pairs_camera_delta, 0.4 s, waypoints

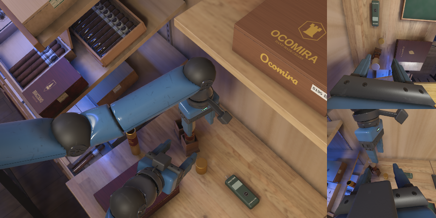R 40 109 1085, 52 -42 75, 84 42 -35, 64. L 95 42 1177, 6 55 83, -85 46 -25, 59. Camera 1269, -7 -55 -83

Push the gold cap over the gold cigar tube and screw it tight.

R: position x=+0 y=-1 z=+0 rotation rx=+0.4 ry=+0.1 rz=-0.6 | L: position x=+8 y=+11 z=-6 rotation rx=-0.1 ry=-2.7 rz=-5.9
